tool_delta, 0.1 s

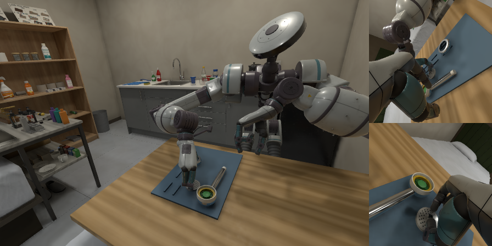R -6 462 532, 0 100 -4, -13 -4 -99, 7, tips 24 39 134, 26 78 136, 9 54 93. L 222 343 566, -16 88 -44, 96 3 -29, 25, tips 21 -27 153, 22 -89 155, 8 -54 93. Camera 485, -3 36 93, 100 7 0

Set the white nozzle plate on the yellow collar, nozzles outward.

R500500500500500500495t500505500i500496500m500500500 L500500500500500500501t500500499i500500500m500500500
